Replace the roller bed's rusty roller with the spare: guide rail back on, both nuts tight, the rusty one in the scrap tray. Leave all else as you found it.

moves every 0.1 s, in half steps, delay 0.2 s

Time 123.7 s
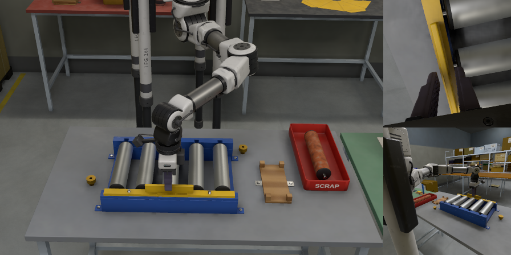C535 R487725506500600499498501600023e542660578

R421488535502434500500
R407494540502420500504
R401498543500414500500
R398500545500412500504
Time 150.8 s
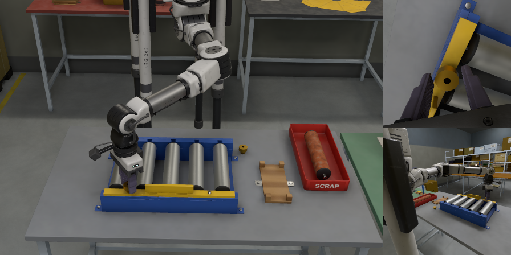C535 R459728506500600500436500577039e521660571

R500500500500384500500
R500500500500384500500
R500500500500382500500
R500500500500382500500
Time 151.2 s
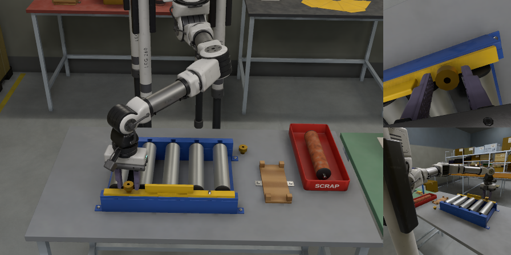C535 R459728506500600501400500492039e520659571

R500500500500384500500
R500500500500384500500
R500500500500384500500
R500500500500384500500
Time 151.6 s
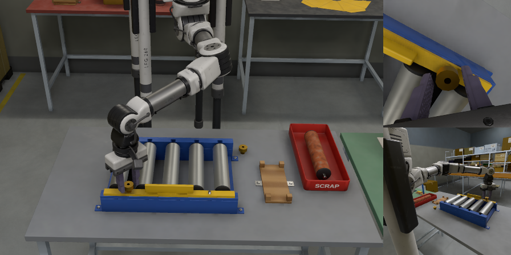C535 R459728506500600500441500420039e520657571

R500500500500392500461e500496500
R498500500500430500500
hold
R500500500
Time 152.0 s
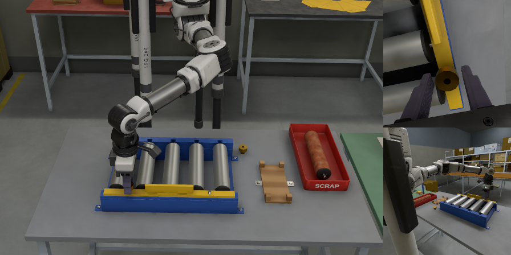C535 R459728506500600500509500400039e520655571

hold
hold
R500500500500508500500
R500500500500546500500
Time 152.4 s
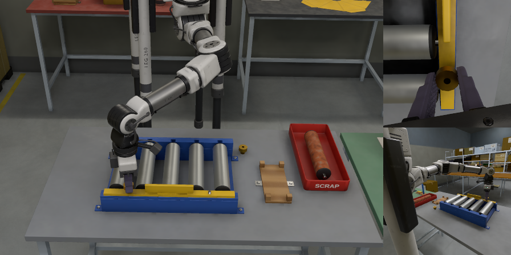C535 R459728506500600500520500402027e520656571

R500500500500590500500
R500500500500612500500
R500500500500616500500
R500500500500616500500
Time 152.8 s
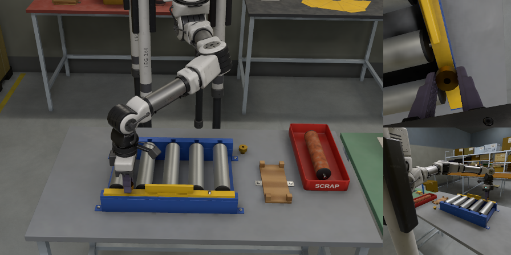C535 R459728506500600500477500403027e520657571

R500500500500616500500
R500500500500616500500
R500500500500618500500
R500500500500618500500
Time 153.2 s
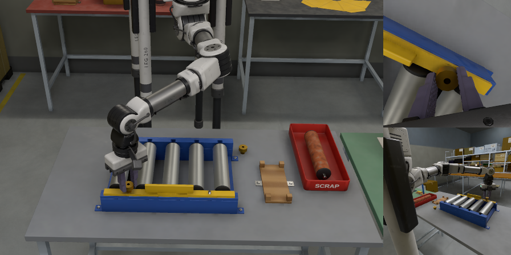C535 R459728506500600500417500444027e520658571

R500500500500616500500
R500500500500616500500
R500500500500616500500
R500500500500616500500
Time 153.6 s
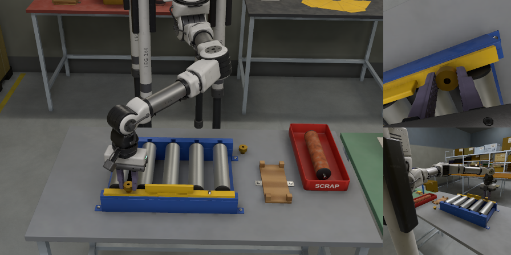C535 R459728506500600501403500525027e521660571

R500500500500616500500
R500500500500618500500
R500500500500618500500
R500500500500616500500
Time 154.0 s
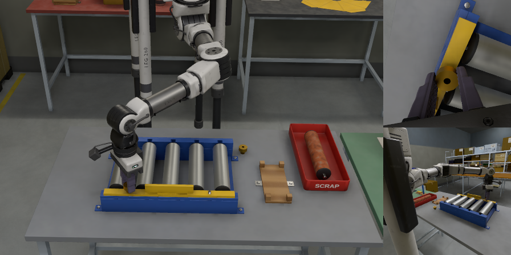C535 R459729506500600501455500589027e521661571

R500500500500616500500
R500500500500616500500
R500500500500616500500
R500500500500618500500
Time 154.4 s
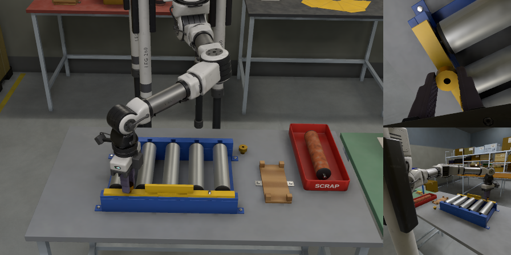C535 R459729506500600500538500593027e521662571

R500500500500618500500
R500500500500616500500
R500500500500616500500
R500500500500616500500
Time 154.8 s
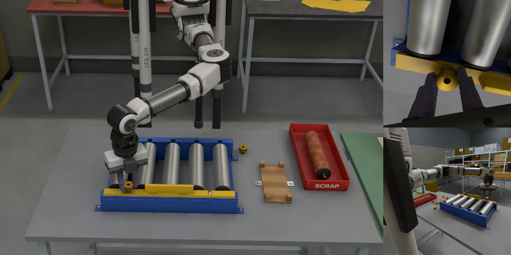C535 R459729506500600500595500533027e521663571

R500500500498610500512
R500500500498570500500
R500498500500526500500
hold
